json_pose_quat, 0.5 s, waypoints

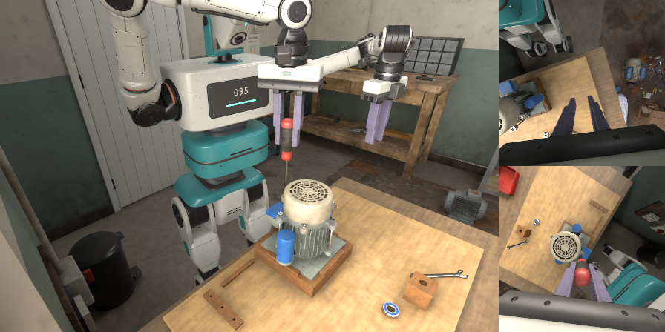R 368 -18 335, 0 0 -100, -85 -52 0, 29. L 400 289 269, 0 0 -100, 0 100 0, 30. Base. Camera 808 -420 597, -73 49 -49, 57 82 -2
{"right": {"position": [0.368, -0.018, 0.335], "rotation": [0.001, -0.872, 0.489, -0.002], "gripper": 0.029}, "left": {"position": [0.400, 0.289, 0.269], "rotation": [0.001, -0.002, -1.000, -0.001], "gripper": 0.030}, "base": [0.000, 0.000, 0.000]}

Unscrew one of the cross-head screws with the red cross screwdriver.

{"right": {"position": [0.368, -0.018, 0.329], "rotation": [0.000, -0.895, 0.445, -0.002], "gripper": 0.000}, "left": {"position": [0.400, 0.288, 0.270]}}
